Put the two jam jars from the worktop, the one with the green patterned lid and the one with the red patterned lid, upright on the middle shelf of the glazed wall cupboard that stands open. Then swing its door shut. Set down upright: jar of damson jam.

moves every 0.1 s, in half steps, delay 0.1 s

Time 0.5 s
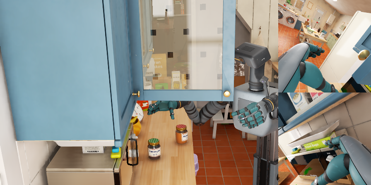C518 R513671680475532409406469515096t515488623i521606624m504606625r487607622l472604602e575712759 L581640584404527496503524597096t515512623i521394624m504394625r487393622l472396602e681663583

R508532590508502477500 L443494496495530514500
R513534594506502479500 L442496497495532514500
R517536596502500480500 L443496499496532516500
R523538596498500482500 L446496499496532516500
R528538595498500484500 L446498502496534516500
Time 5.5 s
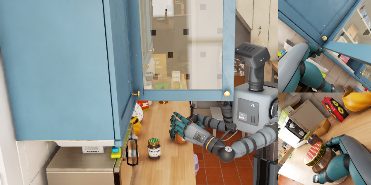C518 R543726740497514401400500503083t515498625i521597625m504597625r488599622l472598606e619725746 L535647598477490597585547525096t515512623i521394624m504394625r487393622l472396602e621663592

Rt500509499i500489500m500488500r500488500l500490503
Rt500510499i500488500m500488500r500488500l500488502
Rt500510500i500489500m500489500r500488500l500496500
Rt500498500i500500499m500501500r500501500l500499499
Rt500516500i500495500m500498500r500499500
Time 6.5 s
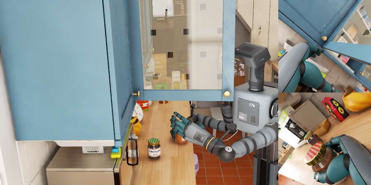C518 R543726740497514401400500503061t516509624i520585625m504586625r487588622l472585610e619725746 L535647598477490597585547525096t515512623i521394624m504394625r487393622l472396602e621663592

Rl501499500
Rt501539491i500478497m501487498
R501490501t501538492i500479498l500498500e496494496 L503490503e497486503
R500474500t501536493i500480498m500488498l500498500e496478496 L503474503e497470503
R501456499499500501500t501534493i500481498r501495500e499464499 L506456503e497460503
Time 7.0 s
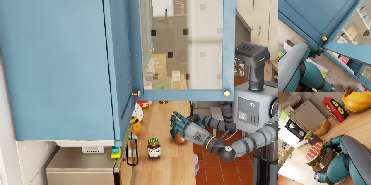C518 R543724740497514401400500503061t515509624i521584625m504586625r487588622l472585609e619723745 L535644599477490597585547525096t515512623i521394624m504394625r487393622l472396602e621660592

R506444500t501533494i500482498l501498500e500458503 L507448501e499456501
R506444500t501532494m501489498e500458503 L508450500e497458503
R503454500e499460501 L506458500e494462503
R503460500l500497501e497460500 L504462501e494464503
R503464500e496460499 L504466501e496466502
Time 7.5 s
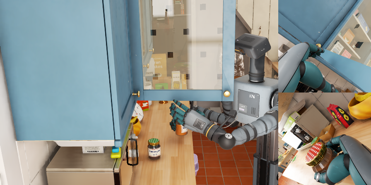C518 R543711740497514401400500503061t515509624i521584625m504586625r487588622l472585609e619711746 L535631599477490597585547525096t515512623i521394624m504394625r487393622l472396602e622648592

R503476500e497466497 L506478500e496474502
Rt502533494l501499500
hold
hold
hold
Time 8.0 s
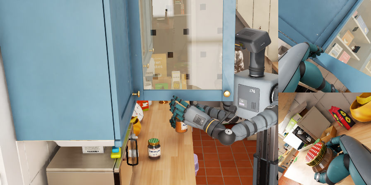C518 R543709740497514401400500503061t515509624i521584625m504586625r487588622l472585609e619707745 L535629598477490597585547525096t515512623i521394624m504394625r487393622l472396602e622644592

hold
R492482479
R480470457
R471462440
R467454433
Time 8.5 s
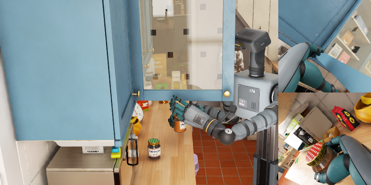C518 R539704732497514401400500503061t515509624i521584625m504586625r487588622l472585609e618708742 L535629598477490597585547525096t515512623i521394624m504394625r487393622l472396602e621644592

R465448426500502500500
R465444423
R466440419
R468438420e461512483
R469436422
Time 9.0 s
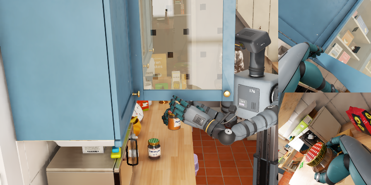C518 R529689710497514401400500503061t515509624i521584625m504586625r487588622l472585609e612711737 L535629598477490597585547525096t515512623i521394624m504394625r487393622l472396602e622644592

R471432423
R475430424e451498523
R477428426e446488548
R479426428500502500500e429488535
R481422433t503533494i499482498l500498500
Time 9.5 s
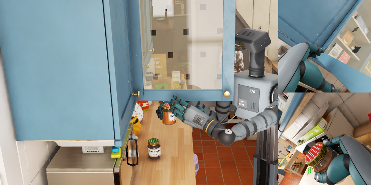C518 R521671689497514401400500503061t515509624i521584625m504586625r487588622l472585609e597710743 L535629598477490597585547525096t515512623i521394624m504394625r487393622l472396602e622644592

R481416435500504500500
R481412438500506500500
R483408445500506500500l500497501
R483406451501508501500
R483402459500510503500
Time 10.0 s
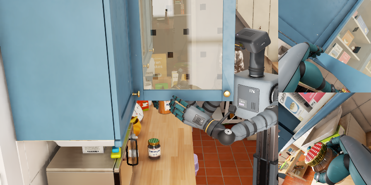C518 R516647672493514401400500508061t515509624i520584625m504585625r487587622l472584609e567701738 L535629598477490597585547525096t515512623i521394624m504394625r487393622l472396602e622644592

R483400465499510501500t503534494l501499500
R484396474500512500500e401412462
R484394479500514500500
R484392485500516500500
R483392492499518501500
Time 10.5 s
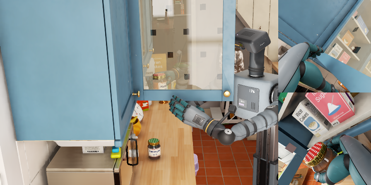C518 R510620664481515403402501519061t515509624i520584625m504585625r487587622l472585609e542677729 L535629598477490597585547525096t515512623i521394624m504394625r487393622l472396602e622644592

R484390499499520501500
R484390502499520501500
R486390506499520501500
R488392510499522501500
R489390514499524501500
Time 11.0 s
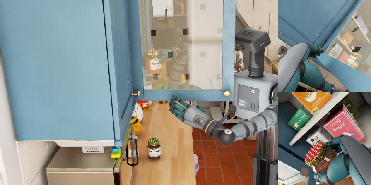C518 R503592665462515409408501538061t515509624i520584625m504585625r487587622l472585609e534648718 L535629598477490597585547525096t515512623i521394624m504394625r487393622l472396602e622644592

R491392519500526503500
R495396523500526503500
R499402524499526501500
R506414522499524501500
R511426521499522501500
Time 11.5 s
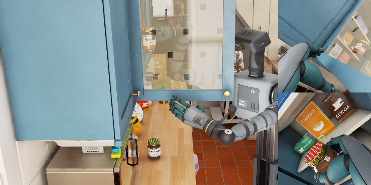C518 R500566671442515420419500559061t515509624i520584625m504585625r487587622l472585609e539623711 L535629598477490597585547525096t515512623i521394624m504394625r487393622l472396602e622644592

R513442518499518501500
R515458514499512501500
R512476508499506501500
Rt501534494i501482498r500495499
hold
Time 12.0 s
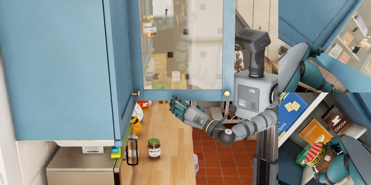C518 R501557674434514426426500567061t515509624i520584625m504585625r487587622l472585609e543614709 L535629598477490597585547525096t515512623i521394624m504394625r487393622l472396602e622644592

hold
R483500498501502501500e497504503
R460500493501506501500e497506500
R440502490500508500500e500506492
R435504488501508499500e502502489
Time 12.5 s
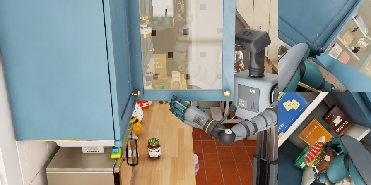C518 R492557673431514429428500569061t515509624i521584625m504585625r487588621l472585609e543615709 L535629598477490597585547525096t515512623i521394624m504394625r487393622l472396602e622644592

R429504485503508500500
R429502482501510501500
R437502479501508501500
R449502482501508501500
R464502485
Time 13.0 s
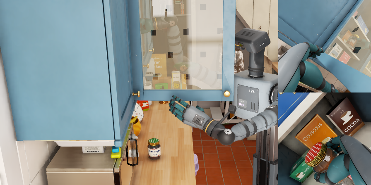C518 R472560668426516434433499575061t514509624i521584625m504585625r487588621l472585609e546612704 L535629598477490597585547525096t515512623i521394624m504394625r487393622l472396602e622644592

R476502488500504500500
R481504491499504501500
R487510490
R494512495500502500500
R503508497
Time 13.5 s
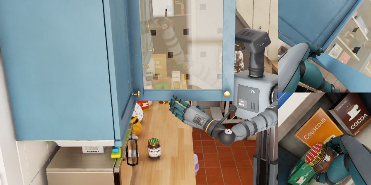C518 R465562665424516437436499576061t514509624i521584625m504585625r487588621l472585609e547611701 L535629598477490597585547525096t515512623i521394624m504394625r487393622l472396602e622644591

Rt503534494
R509500503
hold
hold
hold
